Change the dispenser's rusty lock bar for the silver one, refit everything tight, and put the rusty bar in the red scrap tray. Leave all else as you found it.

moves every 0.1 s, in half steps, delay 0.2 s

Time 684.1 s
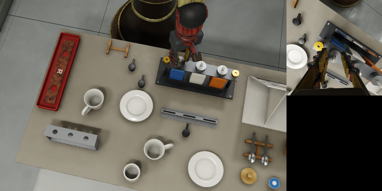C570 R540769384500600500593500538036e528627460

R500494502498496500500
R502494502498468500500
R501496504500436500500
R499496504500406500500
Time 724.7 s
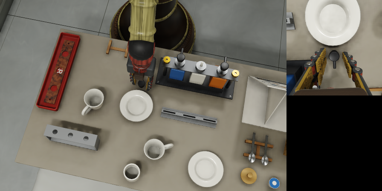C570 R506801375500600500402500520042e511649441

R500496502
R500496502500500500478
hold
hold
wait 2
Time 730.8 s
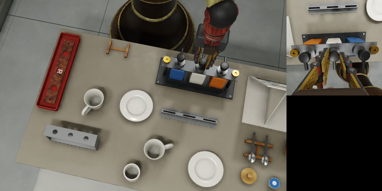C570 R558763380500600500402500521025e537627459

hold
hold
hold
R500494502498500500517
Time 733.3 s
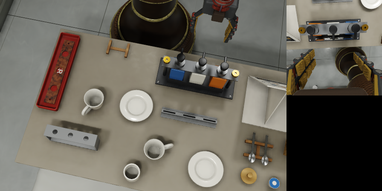C570 R561742397500600500402500521101e534614478

R509464545
R508468542502500498510
R505474534
R503482523500500500500
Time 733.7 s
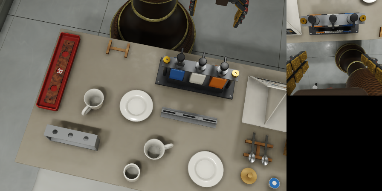C570 R564735406500600500402500521130e533608490

R502490513
hold
hold
hold
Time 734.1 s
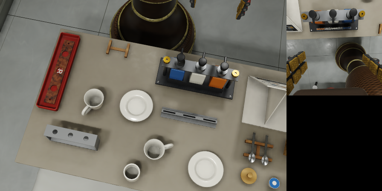C570 R564733409500600499402500521132e532607492

hold
hold
hold
hold
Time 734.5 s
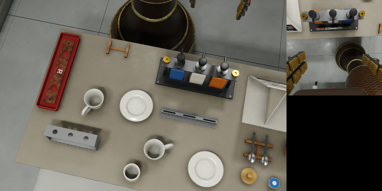C570 R564733409500600500402500521132e532607492

hold
hold
hold
hold
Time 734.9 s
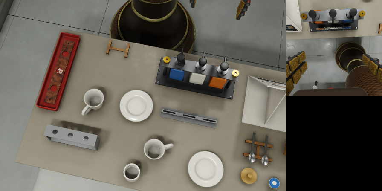C570 R564733409500600500402500521132e532607492

done
